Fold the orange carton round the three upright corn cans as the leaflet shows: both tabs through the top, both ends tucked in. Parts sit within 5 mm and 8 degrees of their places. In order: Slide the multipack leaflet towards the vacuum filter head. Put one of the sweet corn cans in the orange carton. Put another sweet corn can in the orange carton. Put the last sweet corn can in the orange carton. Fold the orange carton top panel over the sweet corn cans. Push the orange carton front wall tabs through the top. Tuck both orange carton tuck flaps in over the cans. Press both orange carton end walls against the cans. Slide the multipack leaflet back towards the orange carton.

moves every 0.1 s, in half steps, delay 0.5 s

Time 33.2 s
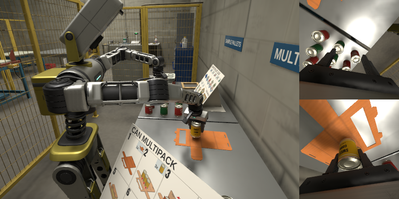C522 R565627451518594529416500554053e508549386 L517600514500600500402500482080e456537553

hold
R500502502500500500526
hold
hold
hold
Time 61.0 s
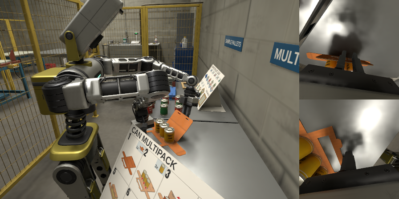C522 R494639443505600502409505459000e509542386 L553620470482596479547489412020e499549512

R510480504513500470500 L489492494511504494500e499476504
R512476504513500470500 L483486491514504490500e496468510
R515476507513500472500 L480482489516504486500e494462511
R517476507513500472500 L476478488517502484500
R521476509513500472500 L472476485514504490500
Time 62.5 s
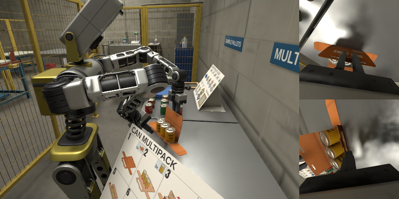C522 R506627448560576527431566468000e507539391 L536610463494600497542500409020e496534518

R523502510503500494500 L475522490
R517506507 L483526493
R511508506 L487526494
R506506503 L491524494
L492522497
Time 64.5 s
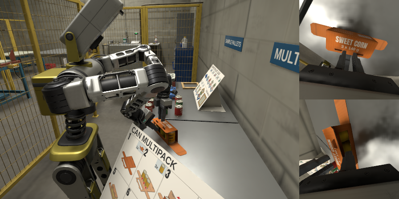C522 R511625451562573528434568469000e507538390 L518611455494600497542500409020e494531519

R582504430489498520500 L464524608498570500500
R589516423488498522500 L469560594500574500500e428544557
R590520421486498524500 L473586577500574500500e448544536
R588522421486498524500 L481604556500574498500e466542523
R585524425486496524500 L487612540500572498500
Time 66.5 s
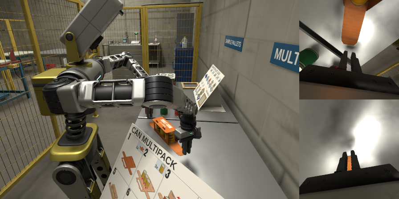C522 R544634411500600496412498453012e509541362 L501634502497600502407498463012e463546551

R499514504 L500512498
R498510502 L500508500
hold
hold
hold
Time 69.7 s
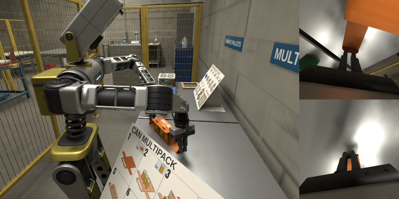C522 R541636418506599488409500459012e510549367 L506636495494599513409500458012e475550543

R503514496525500510500 L499514504475500490500
R501514496526500512500 L497514504474500488500
R500508498523500510500 L498506502478500488500
R500494502517500507500 L500492498481500491500
R499480504513500506500 L503480496485500493500
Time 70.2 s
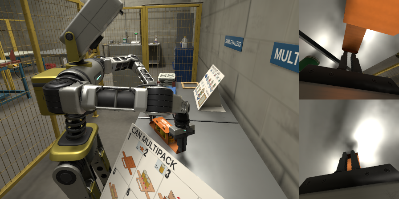C522 R541636419504600492409500458012e509549366 L506636494496600509409500458012e474550544

R497470508511500506500 L503472492488500496500
R496466512509500506500 L504468488490500496500
R493466515508500503500 L507466485
R491466517506500503500 L509466481494500497500
R491468519508500503500 L509468479492500497500
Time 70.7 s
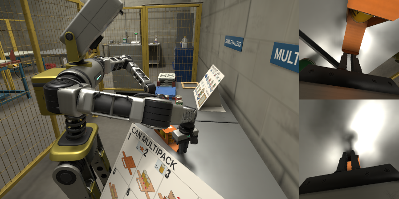C522 R541637418495599512409501458012e508554356 L506637495506599488409501458012e462551551

R490472523512500504500 L509472479489500494500
R490474527517500507500 L512474476483500493500
R487478528519500509500 L513476472481500493500
R488482526517500509500 L512482474483500493500
R491486521513500506500 L510488477487500494500
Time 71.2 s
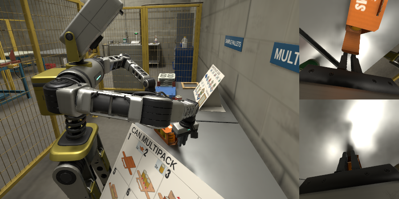C522 R539628422491598520409500458012e507551354 L508628491509598481409500458012e458549553

R493492515 L507492483
R494500511498500500500 L504498488502500500500e517490495
R495506507487500494500 L503506492513500506500e537492484
R497508504475500490500 L503508496524500512500e552490478
R500508502470498487500 L500508500530500513500
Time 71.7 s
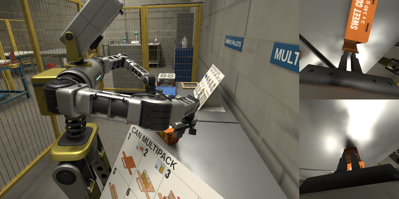C522 R536622428485593534409500458012e507552352 L511622485515593467409500458012e456549554

R500506502472500487500 L502504500528500513500
R497502506483500491500 L503502494517500509500
R496500512492500497500 L506500491
R494500511 L506500489502500500500
R494500513498500500500 L506500487502500500500
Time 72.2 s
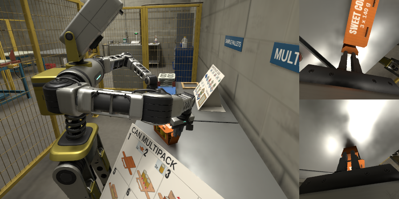C522 R535622431489597524409500458012e508550355 L512622482511597477409500458012e463547551

R494502513 L506502487
R496502512498500500500 L506502489502500502500
R499496504498500500500 L503496496504500503500
R503492496496500499500 L497492504
R509494479e498484489 L491494519502500500500
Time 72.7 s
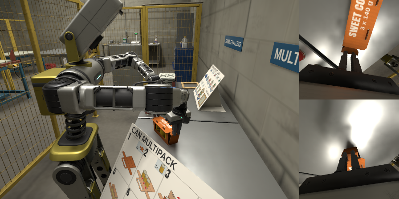C522 R534622433495599512409500458012e509546363 L513622480506599488409500458012e472546545

R513500470e497490481 L485500530
R512512478 L490514523
R503522494 L499522506
R494520513 L506518489
R490508525 L510508477
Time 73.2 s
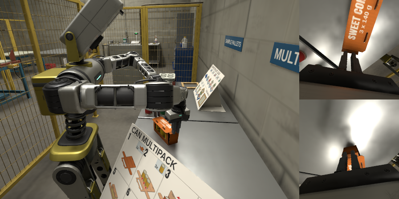C522 R534620434495599510409500458012e509545365 L513620479505599490409500458012e475545544

R490502525 L510502473
R491500521 L510500477
R492500515 L507500485
hold
R497500506 Le505494497
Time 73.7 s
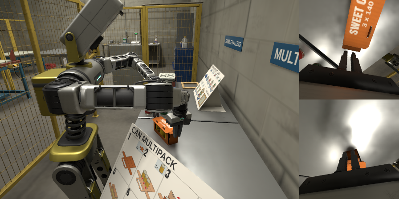C522 R535624432495599510409500458012e509545364 L512624481504599491409500458012e473547545

hold
hold
L503500496
R497498504 L502500498
R501496494 L499496506
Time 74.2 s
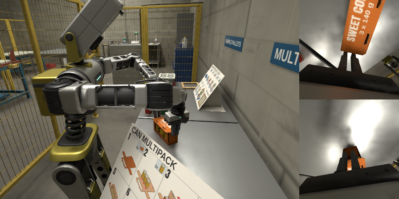C522 R533624435496599509409500458012e510545367 L513624478504600491409500458012e477547542

R507492485502500500540 L493492515498500500540
R512478474500500500540 L488478526500500500540
R513460472500500500540 L487460528500500500540
R510440475500500500540 L488442524500500500540
R509430481500500500540 L491430519500500500540
R506428487500500500527 L494428513500500500524
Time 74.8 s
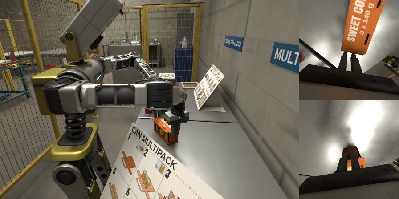C522 R533624434496599509409500458012e510545366 L513624478504600491409500458012e476546542

R504436490 L497436508
R503452496 L499454504
R500470498 L499470504e496484499
R500486498 L500486502
hold
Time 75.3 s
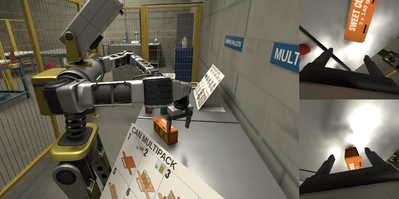C522 R536611428496599510409500458094e508539360 L510612485505599491409500458097e468542548

hold
hold
R494490473495496503460
R489476442489494506460
R486464413485494508460
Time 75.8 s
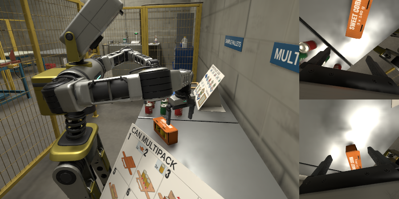C522 R537600427496599510409500458110e507533358 L510600486505599491409500458110e465538549

R481458394480492509472
R478452383480492511500e469466440
R477450379478490511500
R475450378478490511500
R477450377476490512500
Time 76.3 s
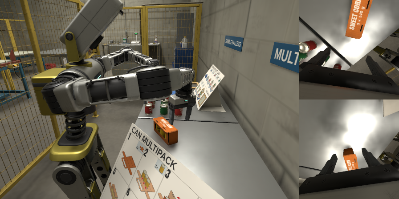C522 R535597419493600504410495456068e506532354 L510600486504599491409500458110e465538549

R477448377476490512500e459476451
R477448377476490512500e454462458
R477448377476490512500e452464460
R479448379476490510500e449464463
R480454385478492511500e453472468
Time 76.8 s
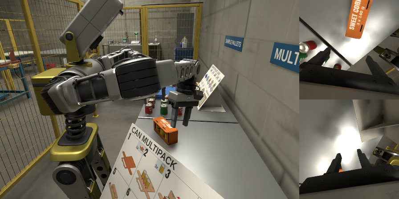C522 R529584387484598485415479451049e498524338 L510600486504599491409500458110e465538549

R480462396480492511500e460488469
R482480414482492509500e470500473
R485496433485494506500
R491508458
R493514481496500501500
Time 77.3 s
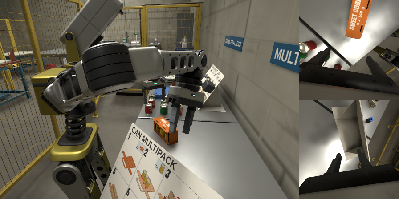C522 R524570355478590463423460450049e485516326 L510600486504599491409500458110e465538549

R497510493
R498504498
hold
R500500500
R500502498
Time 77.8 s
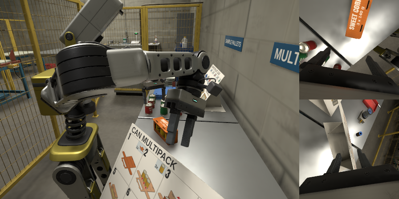C522 R520568337475584452428451451049e477516319 L510600486504599491409500458110e465538549

R495516491
R489534480
R486544473
R486546473
R489538478
R493528483
R495516491
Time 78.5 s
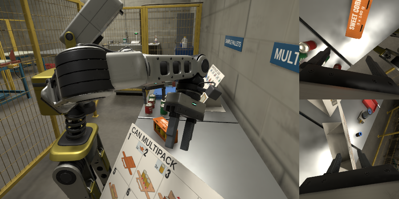C522 R519570335474584452428450452049e477517318 L510600486504599491409500458110e465538549

R498506498500498500500
hold
R500498500500500500460
R500498500500500500460
R500500500500500500460
